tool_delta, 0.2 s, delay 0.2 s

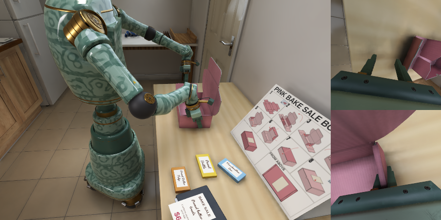R 186 583 705, 35 94 1, 3 0 -100, 9. L 152 558 1141, 0 91 -41, 1 -41 -91, 52. Base. Camera 603, 1 57 82, 100 -1 0

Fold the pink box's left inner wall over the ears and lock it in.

R496502509499500500496 L501493527543500500500 B500500500
